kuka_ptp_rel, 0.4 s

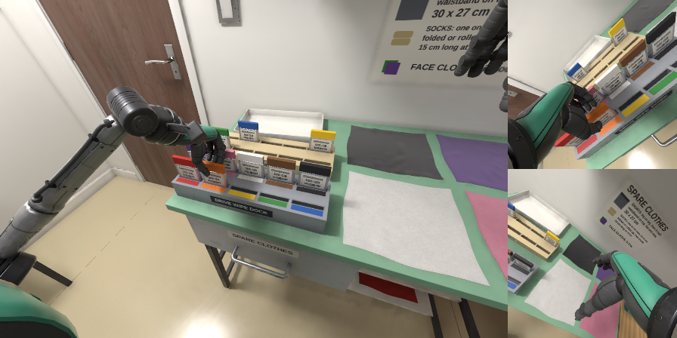R joints 105 41 -52 108 -111 110 -126, 511 -145 1129, 0 0 -100, 100 0 0, 96, tips 15 -12 123, 21 106 124, 4 106 125, -13 107 122, -28 104 102. L joints 28 58 -3 128 55 -85 25, 493 276 918, 4 -1 -100, -99 16 -5, 31, tips 15 -24 124, 21 -70 125, 4 -69 125, -12 -68 122, -27 -70 110. Torso joints 180. Base. Head 20 30. Camera 176 31 1231, 69 30 -66, 33 -94 -7

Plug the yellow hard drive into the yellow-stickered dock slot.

L: PTP_REL {A1 1.54, A2 0.12, A3 -0.24, A4 -0.16, A5 0.76, A6 -0.97, A7 0.11}
L: GRIP(31.9)
